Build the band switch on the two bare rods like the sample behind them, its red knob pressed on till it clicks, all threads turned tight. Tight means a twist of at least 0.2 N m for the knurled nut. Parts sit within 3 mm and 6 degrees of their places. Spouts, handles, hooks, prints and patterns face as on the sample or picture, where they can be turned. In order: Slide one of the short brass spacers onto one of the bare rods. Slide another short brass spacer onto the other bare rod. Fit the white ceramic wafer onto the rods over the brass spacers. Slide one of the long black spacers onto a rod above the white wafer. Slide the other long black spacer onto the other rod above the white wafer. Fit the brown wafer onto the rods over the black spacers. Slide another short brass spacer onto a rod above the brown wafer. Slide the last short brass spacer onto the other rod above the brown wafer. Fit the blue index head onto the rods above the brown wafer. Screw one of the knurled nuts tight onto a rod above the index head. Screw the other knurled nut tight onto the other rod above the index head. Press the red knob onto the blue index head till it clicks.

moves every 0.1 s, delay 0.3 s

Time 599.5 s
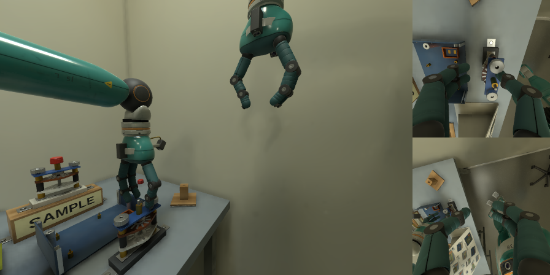C506 R527488316500600500577500436040t500471646i512528646m488528647e596447294 L461542327501600499585499448045t500534646i512472646m488472647e419476266

L503499510t500496499
L503500506t500501501
L503500504t500504502
L503500504t500506502
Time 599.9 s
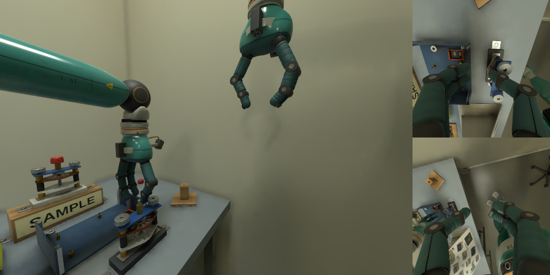C506 R527488316500600500577500436040t500471646i512528646m488528647e596447293 L460541330501600500586499448031t500520643i512472646m488472647e421476267

L504501505t500508502
L505501504t500509502
L507500502t500510502
L508500500t500511503
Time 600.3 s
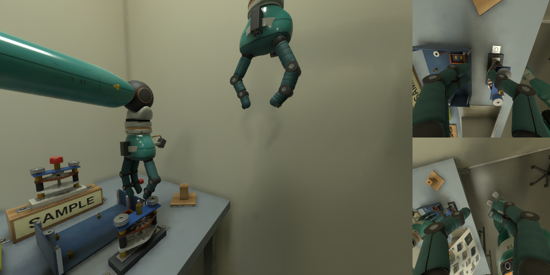C506 R527488316500600500577500436040t500471646i512528646m488528647e596447293 L461541332501600500586499449032t500521644i512472646m488472647e424476268

L508501500t500513503
L509501499t500514503
L509501496t500515503
L509501493t500516502
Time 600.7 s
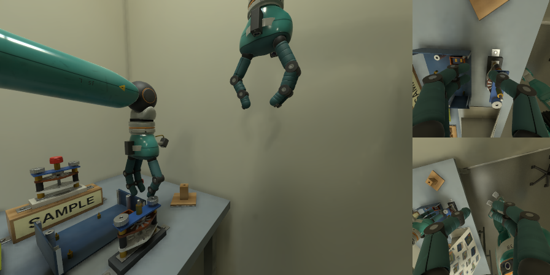C506 R527488316500600500577500436040t500471646i512528646m488528647e596447293 L463541334500600500586500449033t500522644i512472646m488472647e427476268

L508501491t500517502
L507501489t500518502
L503501490
L499500493
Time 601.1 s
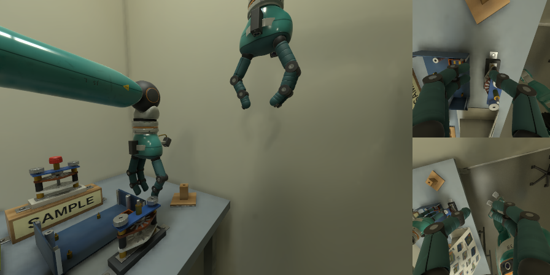C506 R527488316500600500577500436040t500471646i512528646m488528647e596447293 L465541334501600501586500450037t500526645i512472646m488472647e427476268

L499501495t500493499
L499501495t500489499
L500500495
L497499495t500491499
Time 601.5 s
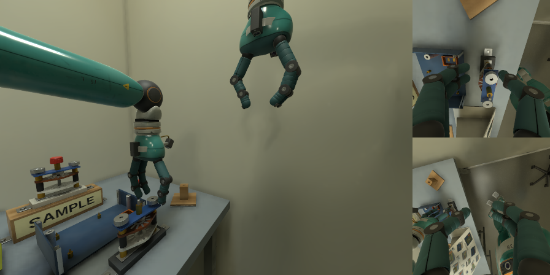C506 R527488316500600500577500436040t500471646i512528646m488528647e596447293 L467541330501600500586500449052t500541647i512472646m488472647e425476268

L495500496t500492499
L493500497t500492499
L492500497t500491499
L492501497t500490498
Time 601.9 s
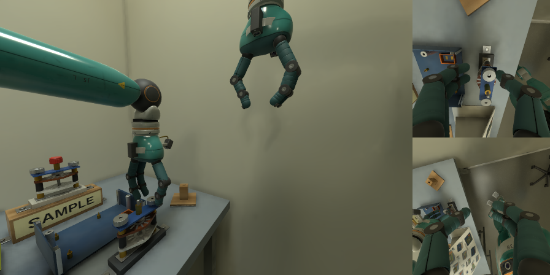C506 R527488316500600500577500436040t500471646i512528646m488528647e596447293 L466541328501600500586499449045t500534646i512472646m488472647e422476267

L491501500t500489498
L491500503
L491500504t500489498
L490500505t500488497
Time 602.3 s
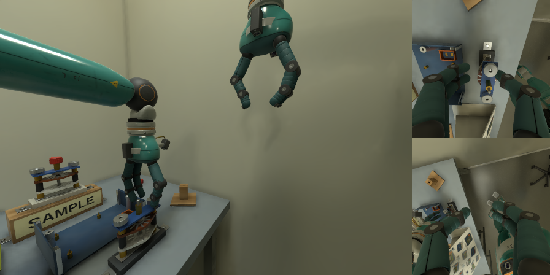C506 R527488316500600500577500436040t500471646i512528646m488528647e596447293 L465541326501600500586499449044t500533646i512472646m488472647e420476266

L491500507
L493500509t500487497
L497499511
L500499510t500495499
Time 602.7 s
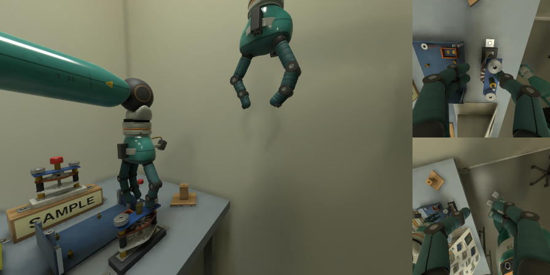C506 R527488316500600500577500436040t500471646i512528646m488528647e596447293 L462542326501600499585499448043t500531646i512472646m488472647e419476266

L501499509t500499500
L501501507t500504501
L502501505t500506502
L503500505t500507502
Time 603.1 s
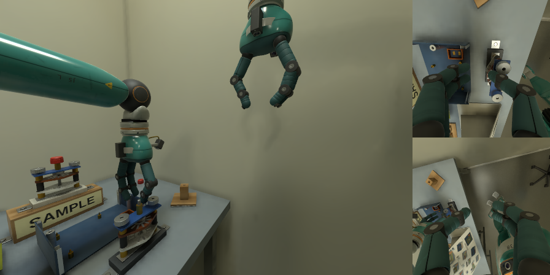C506 R527488316500600500577500436040t500471646i512528646m488528647e596447293 L460541329500600500586499448031t500520643i512472646m488472647e421476267

L504500505t500509502
L505500505t500509502
L507501504t500510502
L508501502t500511502
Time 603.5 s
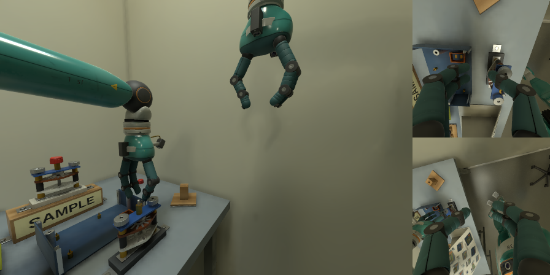C506 R527488316500600500577500436040t500471646i512528646m488528647e596447293 L461541332500600500586499449033t500522644i512472646m488472647e424476268

L509501500t500512502
L509501499t500513502
L510501498t500515503
L510501496t500516503
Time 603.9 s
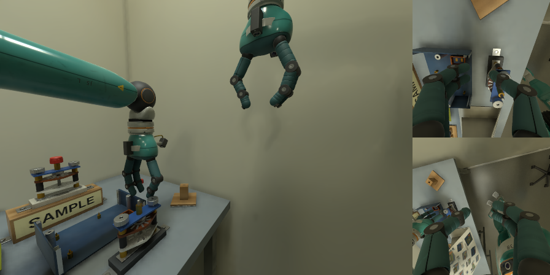C506 R527488316500600500577500436040t500471646i512528646m488528647e596447293 L462541334500600500586500449034t500523644i512472646m488472647e426476268

L509501493t500517503
L507501490t500517502
L504501491
L501500493t500505500
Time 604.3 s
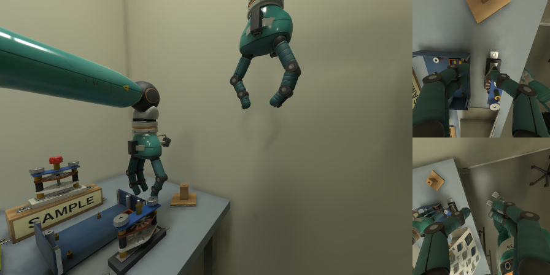C506 R527488316500600500577500436040t500471646i512528646m488528647e596447293 L465541334501600501586500450037t500526645i512472646m488472647e428476268

L501500495t500495499
L500501495t500490499
L499500495t500489499
L498500494t500491499
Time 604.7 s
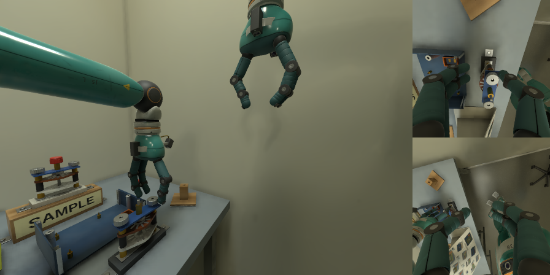C506 R527488316500600500577500436040t500471646i512528646m488528647e596447293 L467541331501600500586500449052t500541647i512472646m488472647e426476268

L496500495t500491499
L494500496t500492499
L493500497t500491499
L492501497
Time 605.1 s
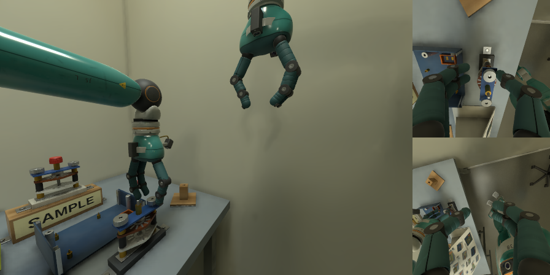C506 R527488316500600500577500436040t500471646i512528646m488528647e596447293 L467541328501600500586499449045t500534646i512472646m488472647e423476267

L492501498t500490498
L491500500t500489498
L491500502t500489497
L490500504t500488497
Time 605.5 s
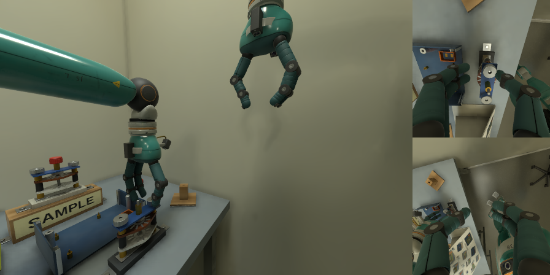C506 R527488316500600500577500436040t500471646i512528646m488528647e596447293 L465541327501600500586499449044t500533646i512472646m488472647e420476267

L490500505t500487497
L491500507
L494500510t500487497
L498500511
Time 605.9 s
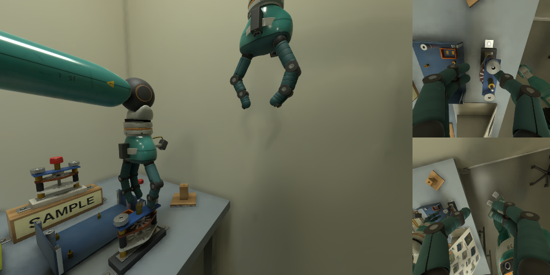C506 R527488316500600500577500436040t500471646i512528646m488528647e596447293 L463541326501600499585499448044t500532646i512472646m488472647e419476266

L500500510t500496499
L501500508t500501500
L500500506t500505501
L501500505t500507502
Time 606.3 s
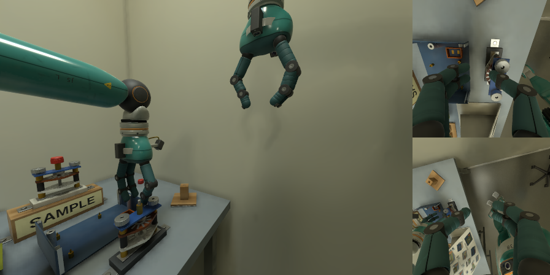C506 R527488316500600500577500436040t500471646i512528646m488528647e596447293 L460541329500600500586499448031t500519643i512472646m488472647e420476266

L503500505t500508502
L505500505t500509502
L505500504t500509502
L506501503t500510503
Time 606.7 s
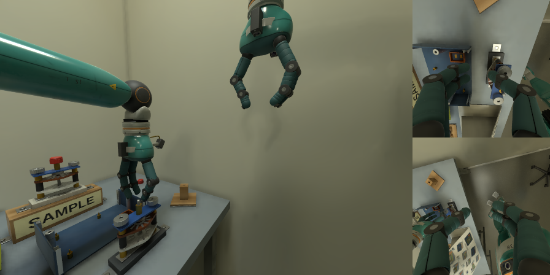C506 R527488316500600500577500436040t500471646i512528646m488528647e596447293 L460541331501600500586499449033t500521643i512472646m488472647e423476267

L508501502t500511503
L509501500t500512503
L509501499t500513502
L510501498t500515503
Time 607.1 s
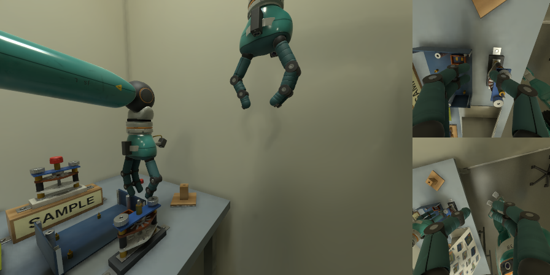C506 R527488316500600500577500436040t500471646i512528646m488528647e596447293 L462541333500600500586500449035t500524644i512472646m488472647e426476268

L510501496t500516503
L508501493t500517503
L507502491t500516502
L505502490t500514501
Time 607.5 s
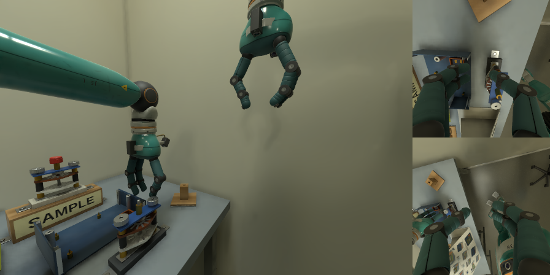C506 R527488316500600500577500436040t500471646i512528646m488528647e596447293 L464541334501600501586500449035t500524645i512472646m488472647e428476268

L502501492t500506500
L500499495t500495499
L499500495t500490499
L499500495t500490499
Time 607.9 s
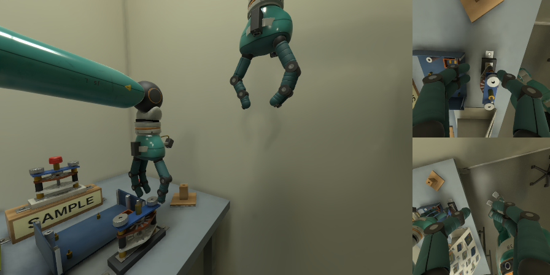C506 R527488316500600500577500436040t500471646i512528646m488528647e596447293 L467541331501600500586499449051t500540647i512472646m488472647e426476268

L499500494t500491499
L497500495t500491498
L494501496t500491498
L493501496
